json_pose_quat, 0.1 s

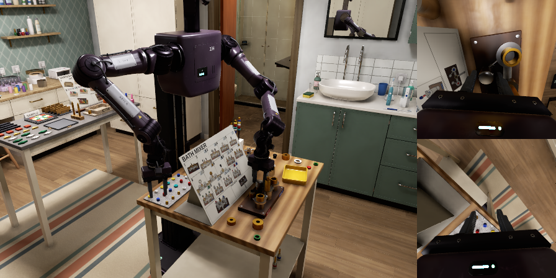R 203 -402 110, 0 0 -100, -51 -86 0, 47. L 442 -7 64, 0 0 -100, 100 -8 0, 45. Base. Camera 1047 -1119 814, -58 71 -40, 78 63 -1
{"right": {"position": [0.203, -0.402, 0.110], "rotation": [0.002, -0.965, 0.263, 0.003], "gripper": 0.047}, "left": {"position": [0.442, -0.007, 0.064], "rotation": [0.002, -0.736, -0.677, 0.001], "gripper": 0.045}, "base": [0.000, 0.000, 0.000]}

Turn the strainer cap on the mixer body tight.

{"right": {"position": [0.203, -0.401, 0.111]}, "left": {"position": [0.442, -0.007, 0.063], "rotation": [0.000, -0.543, -0.840, -0.003]}}
